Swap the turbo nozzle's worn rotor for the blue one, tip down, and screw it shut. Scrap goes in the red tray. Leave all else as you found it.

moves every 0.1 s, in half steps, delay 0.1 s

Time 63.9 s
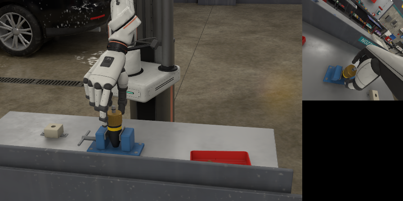C522 R466638558500600500455500410046t521520676i521613678m509562605r486557594l470555584e468529682

Rt500509500i500488500
Rt500509500i500488500
Rt500509500i500489500
Rt500498500i500494500
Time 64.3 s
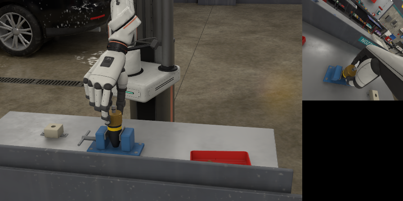C522 R466638558500600500455500410028t521530677i522598678m509562605r486557594l470555584e468529682

Rt500504499i500495499
Rt501516497i502484496m500500496r500500496l500501497
Rt503528494i504475492m500499495l501500496
R502498504500508500500t503530492i504472490r500500496l501501496
R502498504500522500500t502532492i504470490m500500495r500500496l501501496
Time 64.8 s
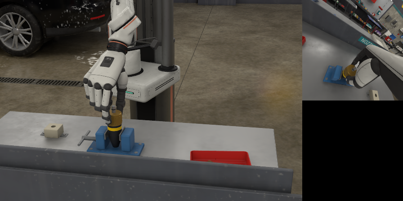C522 R466638558500600500455500410025t521532677i522595678m509562602r486557591l470556582e468529682

R502498504500532500500t503531492m500500495r500500496
R500498506500536500500r500501496l501501497
R499498507500538500500t508530492m500500496r500501496l500501497
R499498507502540501500m500500496r500501496l500501497
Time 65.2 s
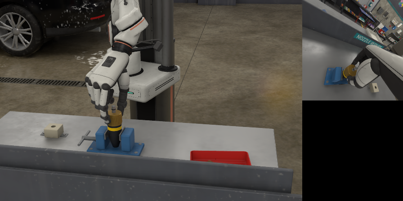C522 R466638558500600500438500421024t517533676i521595678m510562596r486557586l470557578e470530680

R500498506502540501500
R500498506503538500500m500501496r500501497l500501497
R500498506501538498500
R500498506500540500500t510530492m500502498r499502498
